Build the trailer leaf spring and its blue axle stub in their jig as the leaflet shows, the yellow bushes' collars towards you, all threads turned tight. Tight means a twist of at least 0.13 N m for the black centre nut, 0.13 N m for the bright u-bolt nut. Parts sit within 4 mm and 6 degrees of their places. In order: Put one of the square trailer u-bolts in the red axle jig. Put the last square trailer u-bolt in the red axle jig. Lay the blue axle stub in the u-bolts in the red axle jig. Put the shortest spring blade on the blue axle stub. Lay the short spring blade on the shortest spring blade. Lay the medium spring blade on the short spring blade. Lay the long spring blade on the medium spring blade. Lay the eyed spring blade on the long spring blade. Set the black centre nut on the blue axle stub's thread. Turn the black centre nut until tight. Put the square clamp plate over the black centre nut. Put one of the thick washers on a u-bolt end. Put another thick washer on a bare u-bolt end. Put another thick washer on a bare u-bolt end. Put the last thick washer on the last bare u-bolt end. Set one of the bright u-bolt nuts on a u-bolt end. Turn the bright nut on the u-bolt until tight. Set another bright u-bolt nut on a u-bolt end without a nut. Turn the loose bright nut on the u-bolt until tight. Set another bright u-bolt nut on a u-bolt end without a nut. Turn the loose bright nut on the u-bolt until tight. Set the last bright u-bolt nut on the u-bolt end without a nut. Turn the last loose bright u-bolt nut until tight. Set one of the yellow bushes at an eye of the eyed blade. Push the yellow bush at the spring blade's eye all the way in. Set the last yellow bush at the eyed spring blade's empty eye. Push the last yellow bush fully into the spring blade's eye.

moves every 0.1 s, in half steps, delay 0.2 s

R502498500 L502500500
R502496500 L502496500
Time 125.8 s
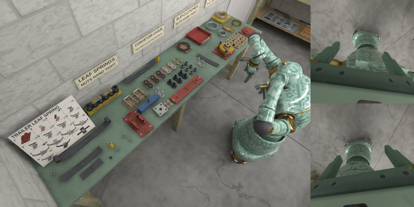C558 R677778484501600500526500597110e696742550 L675757414500600500526500597110e648730352

R502490500e504490499 L504490499e505490497
R504482499e510480498 L504482499e511480494
R504472499500500502500e514470497 L504474499500500502500e515472493
R504466499e516464497 L504466497e517466492
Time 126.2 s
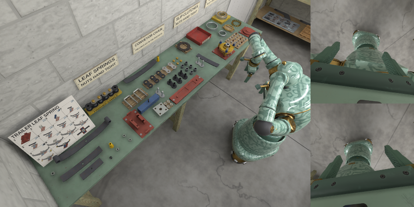C558 R677776483501600500526500597110e697740550 L676755414500600500526500597110e649728352

R502460500e519456494 L502458498e520458490
R502452500e521450493 L504452499e524452489
R502446500e521448492 L504446499e527448490
R502448500e519450492 L502448500e525450491
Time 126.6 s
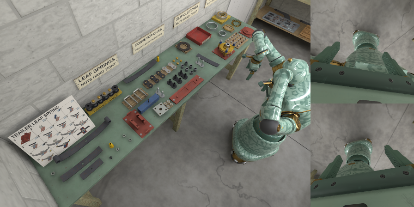C558 R678767483500600500526500597110e701731549 L676747413499600500526500597110e653720350

R502454500e517452492 L500454500e521454492
R502456500e517452492 L502456500e521454492
R500458500500500502500e517454494 L502458500e519456492
R502458500e517454492 L502458498e519456492
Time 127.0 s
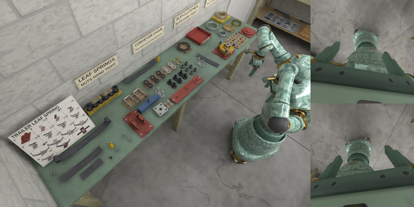C558 R678757483500600500526500597110e705721547 L676737414499600500526500597110e658709348

R502458500e517452492 L500458498e519456492
R500458500e515452493 L500458500e519456494
R500460500e513456493 L500458500e517458494
R500460500e513458493 L500460500e515458495
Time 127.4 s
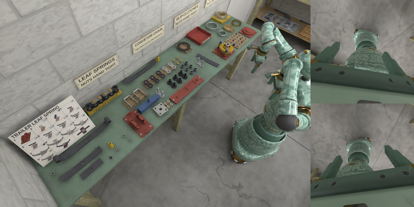C558 R678748483500600500526500597110e709711546 L677728413499600500526500597110e662700347

R502456500e513454493 L502456500e517454494
R502452500e515450493 L502454500e519452494
R502454500e515452493 L502454500e517454494
R500460500e513454493 L500458500e515456495
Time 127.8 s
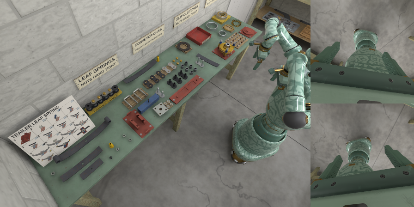C558 R678739483499600500526500597110e712701545 L676719414499600500526500597110e666690346

R500458500e513452493 L500456500e515454495
R500454500e512450491 L500454500e516452497
R500454500e511452492 L502456500e515454495
R500456502e511454494 L500456498e515454495
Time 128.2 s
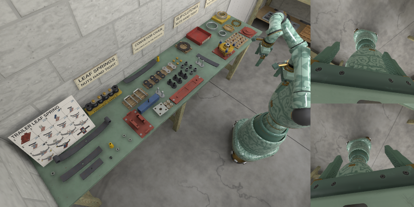C558 R678730483500600500526500597110e714691543 L676709414499600500526500597110e669681345

R500456502e511452494 L500456498e516454497
R500458500e509454492 L500458500e512456498
R502456500e509452492 L500456500e512454498
R500454500502500500500e509450492 L500452500e514452497
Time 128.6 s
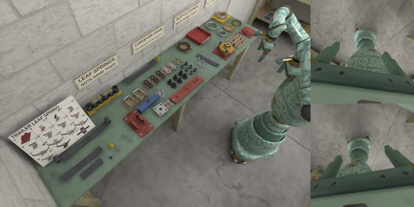C558 R678721483499600500526500597110e717682542 L676701414499600500526500597110e672671345

R500456500e509452492 L500456500e514452497
R500458500e509454494 L500458500e512456498
R500458500e509456496 L500458500e510456498
R500456500e509454494 L500456500e512454498
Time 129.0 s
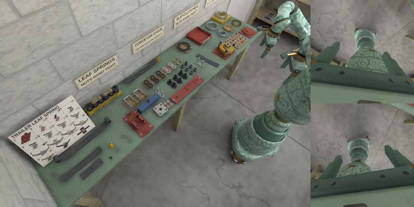C558 R678712483500600501526499597110e719672540 L676691414499600500526500597110e674661344

R500458500e507456494 L500458500e510456498
R500460500e507456496 L500460500e510456498
R500464500500500498500e507458496 L500462500e508458498
R500468500e505462497 L500468500e505462497
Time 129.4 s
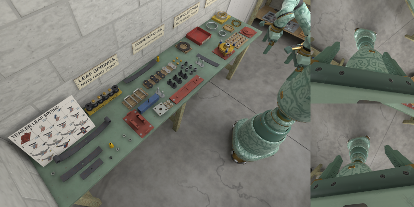C558 R677703483500600501526499597110e720662539 L676683414499600500526500597110e677652344

R500476500e504470499 L500478500e504472497
R500486500e504482499 L500486500e502482498
L500494500500500498500e502492500
hold
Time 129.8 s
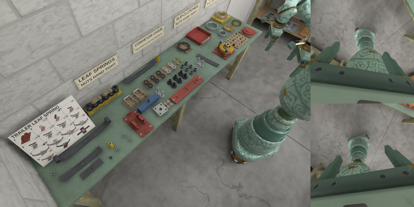C558 R677699483501600500526499597110e721656539 L676678414499600500526500597110e677646344

hold
hold
hold
R496514509500500500474 L493506487
R486534521500502502500 L484518473500496500500
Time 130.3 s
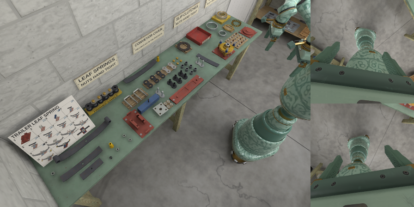C558 R677699484501600500526499597110e721656539 L675678414500600500526500597110e678645344

R475560536501508504500 L472532453500476500500
R467580548502514508500 L464542438500456500500
R464590553502516510500 L461548431500444500500
R465592555502516510500 L458550429500438500500
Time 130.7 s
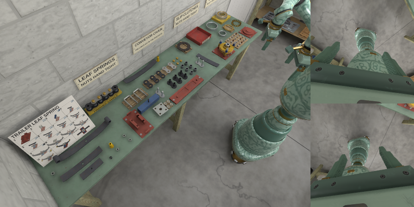C558 R673708489499600501529500596084e721663543 L671683407500600500515500599110e678651335

R465590555504518509500 L458550429500436500500
R463590557504518509500 L458550429500438500500
R463590557504518509500 L458548429498438500500
R463592557504518509500 L458548429498438500500
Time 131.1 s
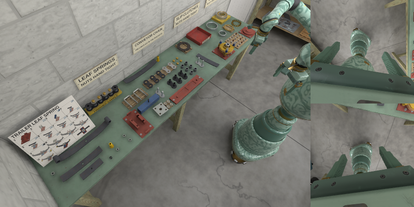C558 R665727500493600503541500591084e722674548 L662693392500600501471499596110e681661322

R463592557506518509500 L461550431498438500500
R463590555506518509500 L462552435498440500500
R463590555506518509500 L468554443498444500500
R463592557506518509500 L474552454500450500500
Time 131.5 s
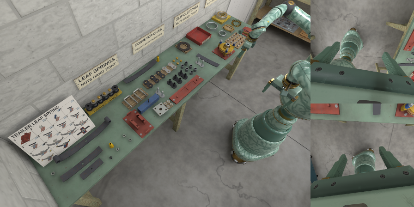C558 R657746512488599508553500585084e721684549 L653704378500600500432500573110e685670313

R463592557506516509500 L483540469500470502500
R463590555506516509500 L490526482498488502500
R466586552506516509500 L496512493
R471578547506516507500 L500504498500500500500
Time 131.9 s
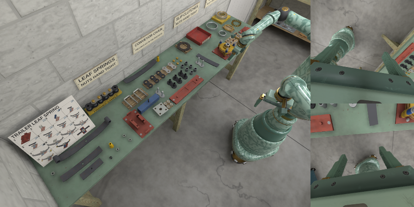C558 R649766524484598513563500578084e719694548 L648713369499600501414499550110e688675309

R478556533503510505500
R486534519
R493514508
R498504502
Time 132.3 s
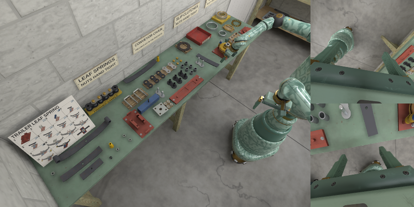C558 R643780532482597517570500572084e716702545 L647715368500600500413499550110e688676308

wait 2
R500498500
B501501500
B503502500
B504503500
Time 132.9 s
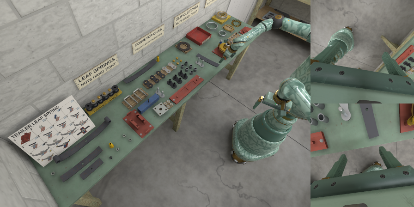C558 R643782533481597518570500572084e716702545 L648715368499600500413499550110e688676308

B505504500
B506506500
B508507500
B509507500
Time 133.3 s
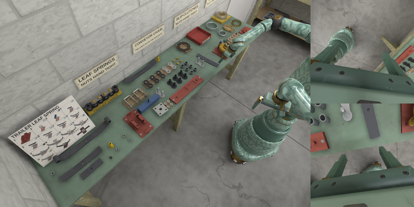C558 R640782532481597518570501572084e714702544 L645715367499600500413499550110e686676307

B510508500
B511510500
B513511500
B514511500
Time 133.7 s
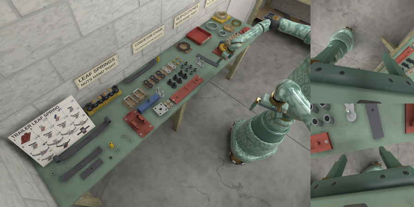C558 R636782530481597518570501572084e709702542 L641714365499600500413499550110e681676305

B515512500
B516514500
B517515500
B519515500
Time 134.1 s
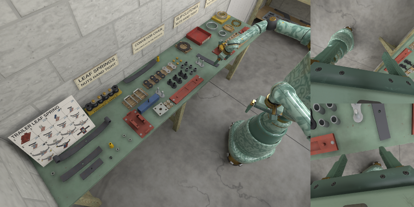C558 R629782527481597518570501572084e702702538 L634714362499600500413499550110e673676302

B520516500
B521517500
B521518500
B522519500
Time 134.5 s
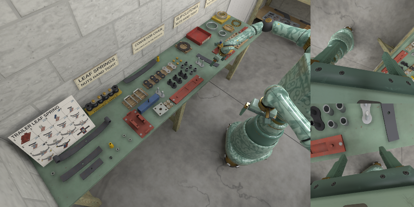C558 R620782522481597518570501572084e692702534 L625714358499600500413499550110e664676297

B523519500
B524520501
B525521501
B526522500
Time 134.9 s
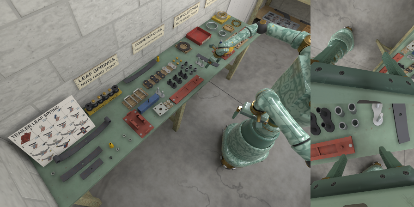C558 R609782517481597518570501572084e681702528 L614714352499600501413499550110e653676292

B527522500
B528522500
B528523500
B528524500
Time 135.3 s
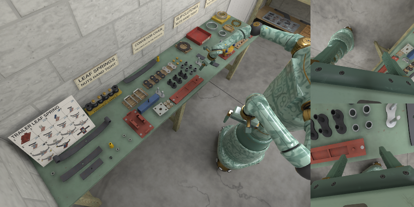C558 R595782511481597518570501572084e667702522 L601715346499600500413499550110e640676285

B529525500
B530525500
B530525500
B530525500
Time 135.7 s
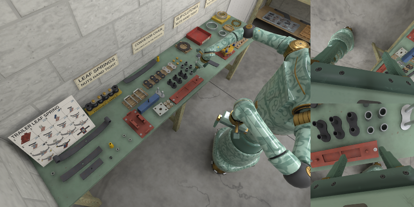C558 R581782504481597518570501572084e653702515 L587714339499600500413499550110e625676279

B531525500
B531526500
L500500500 B532526500
B532526500
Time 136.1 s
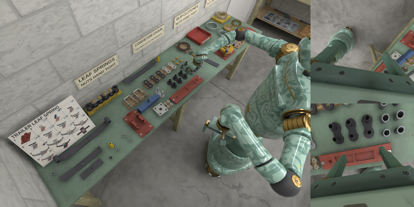C558 R566782497481597518570501572084e638702508 L572714332499600500413499550110e610676271

B532526501
B531527501
B531527500
B532526500
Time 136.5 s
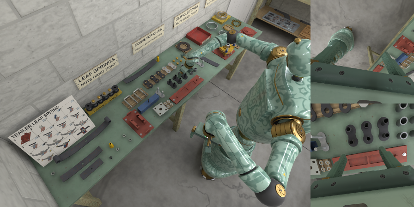C558 R550782489481597517570501572084e622702501 L556715325499600500413499550110e595676264

B532526500
B532526500
B531526500
B531526500
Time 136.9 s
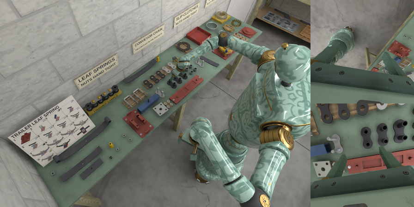C558 R535782482481597517570501572084e607702493 L540715317499600500413499550110e579676257

B530526500
B530525500
B530525500
B530524500
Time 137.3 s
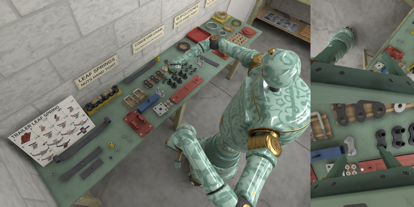C558 R520782475481597518570500572084e592702486 L525715310499600500413499550110e564676249

B529524500
B528523500
B528523500
B527523501
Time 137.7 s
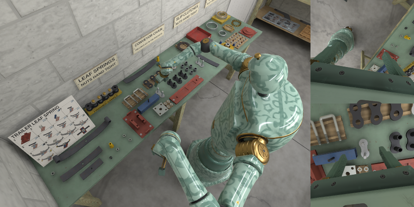C558 R505782468481597517570501572084e577702479 L511715303500600500413499550110e550676243

B526522501
B525521500
B525521500
B524520500
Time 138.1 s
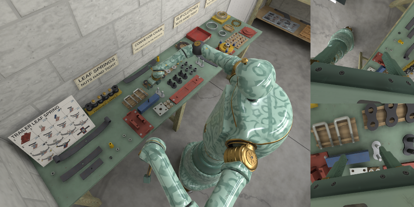C558 R492782461481597518569500572084e564702473 L498715297500600501413499549110e537676236

B523519500
B522518500
B522518500
B520517500
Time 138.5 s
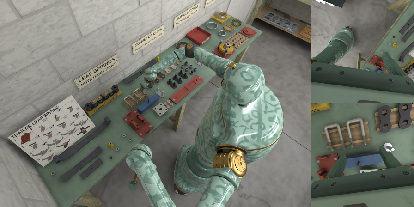C558 R480782456481597518569500572084e553702468 L486715291500600500413499549110e526676231

B519516500
B518515500
B517514500
B516513500
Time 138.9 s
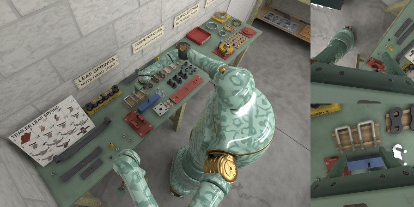C558 R471782451481597518569500572084e543702463 L476715286500600501413499549110e516676226

B515512500
B513511500
B512510500
B511509500
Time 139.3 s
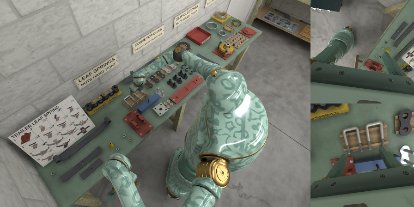C558 R463782448481597518569500572084e536702460 L468715283500600500413499549110e509676223

B510508500
B508507500
B507506500
B506505500
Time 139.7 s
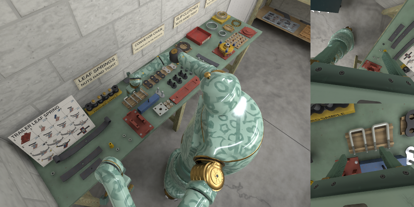C558 R458782445481597518569500572084e531702457 L463715280500600500413499549110e504676221

B505504500
B503503500
hold
hold
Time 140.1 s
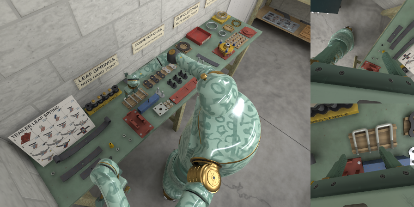C558 R455782444481597518569500572084e529702456 L461715279499600500413499549110e501676219

hold
hold
hold
hold
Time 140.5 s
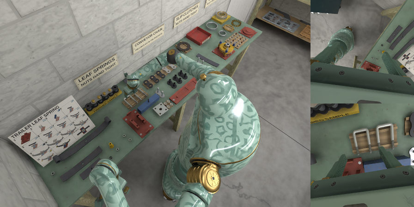C558 R455782444481597517569501572084e529702456 L461714279499600500413499549110e501676219

hold
R510482500
R522464497500504498500
R550448496495524495500
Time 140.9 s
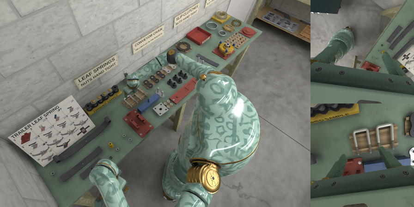C558 R455781443481597517569500572084e529702457 L461715279499600500413499549110e501676219

R580446493488546490500
R600450491483556489500
R608460489483556489500
R610464489482556492500
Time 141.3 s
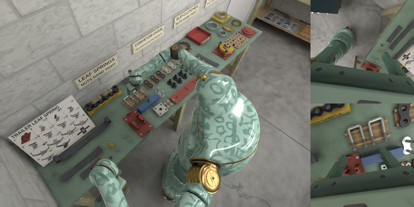C558 R467771442489598515583501556084e538695463 L461715279500600501413499549110e501676219

R608464489482556494500
R604466488483552495500
R592470489485546495500
R568478492489530496500
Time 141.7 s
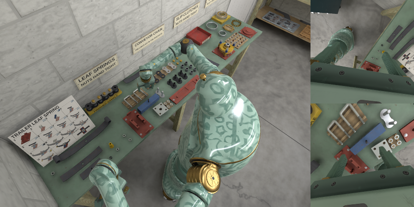C558 R489764440498600506598501520084e555693471 L461715279500600501413499549110e501676219

R542486495493514497500
R520492498498504498500
hold
hold
